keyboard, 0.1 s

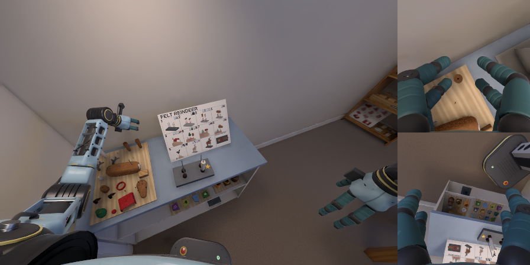R 412 421 113, -1 100 0, -80 -1 -60, 112, tips 19 -66 131, 19 66 131, -19 66 131, -19 -66 131. L -373 522 534, 8 82 57, 99 -2 -11, 36, tips 19 26 131, 19 -26 131, -19 -26 131, -19 26 131. Base. Camera 727, 0 73 68, 100 0 0

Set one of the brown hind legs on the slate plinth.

L> a1 f17 x1
